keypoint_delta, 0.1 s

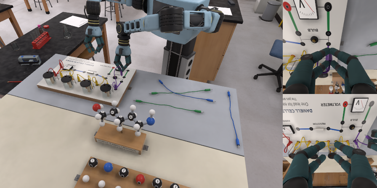R -262 538 899, -8 95 -30, 96 -1 -29, 19, tips 19 -18 131, 19 18 131, -19 18 131, -19 -18 131. L -100 617 839, -8 95 -30, 96 -1 -29, 0, tips 19 5 130, 19 -5 130, -19 -8 131, -19 9 131. Base. Camera 1585, 1 70 71, 100 -2 0

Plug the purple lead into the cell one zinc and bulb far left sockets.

R498499500496500502504500500t500500500i500500500m500500500r500500500 L497520503501500499492499502t500490495i500517491m500519490r500480490 B500500500
